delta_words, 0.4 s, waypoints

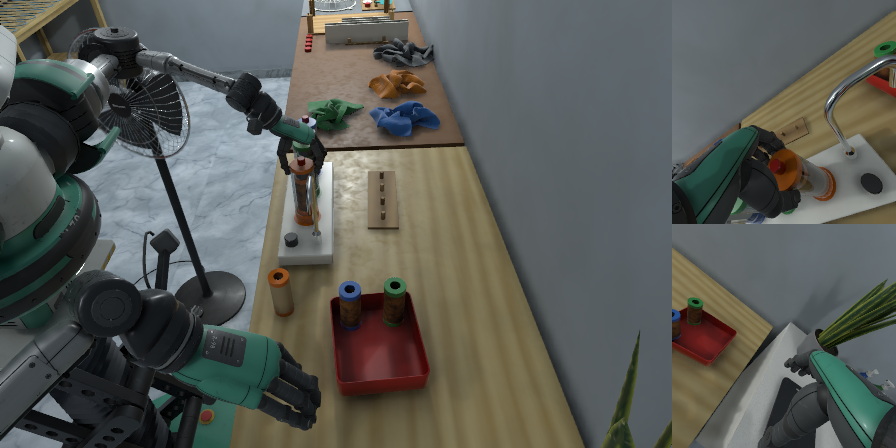R -111 502 270, 0 100 0, 100 0 0, 96, tips 15 -12 123, 21 106 124, 4 106 125, -13 107 122, -28 104 102. L -108 621 901, -2 100 1, -99 -1 -13, 50, tips 14 -15 124, 21 -80 125, 4 -79 125, -13 -72 122, -27 -74 109. Base. Camera 806, -3 66 75, 100 4 0

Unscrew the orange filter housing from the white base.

R right 1 down 1 tipaway 0t500500500 L right 2 ccw 50 tipright 1 close 15t505471494i500519498m500509499r500500500l500500500 B500500500
